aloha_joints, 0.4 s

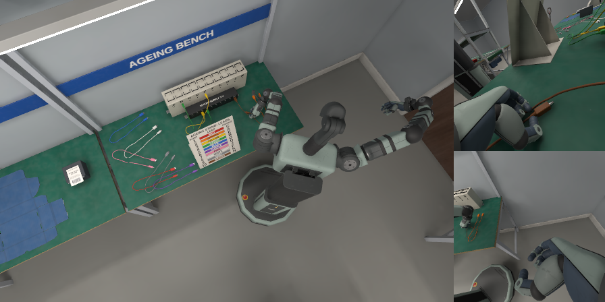R joints 140 49 -14 64 -35 -80 7, 448 -432 1146, -53 60 -60, 82 18 -54, 10, tips 14 23 91, 14 55 91, 6 37 62, -8 34 56. L joints 73 -6 1 36 60 -69 145, 426 306 799, -2 44 -90, 100 2 -1, 4, tips 14 -26 90, 15 -50 90, 6 -37 62, -9 -33 55. Torso joints 827. Base. Camera -414 322 2523, 30 4 -95, 22 -97 2
[1.269, -0.102, 0.013, 0.633, 1.046, -1.204, 2.528, 0.05, 0.014, -0.026, 0.090, 0.015, -0.050, 0.090, 0.006, -0.037, 0.062, -0.009, -0.033, 0.055, 2.450, 0.850, -0.247, 1.112, -0.619, -1.397, 0.121, 0.13, 0.014, 0.023, 0.091, 0.014, 0.055, 0.091, 0.006, 0.037, 0.062, -0.008, 0.034, 0.056, 0.827, 0.000, 0.000, 0.000]

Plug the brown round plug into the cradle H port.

[1.276, -0.099, 0.024, 0.644, 1.057, -1.195, 2.521, 0.03, 0.014, -0.031, 0.090, 0.015, -0.051, 0.092, 0.005, -0.037, 0.062, -0.009, -0.033, 0.056, 2.451, 0.850, -0.248, 1.113, -0.619, -1.397, 0.122, 0.12, 0.014, 0.022, 0.091, 0.014, 0.055, 0.091, 0.006, 0.036, 0.062, -0.008, 0.034, 0.056, 0.827, 0.000, 0.000, 0.000]
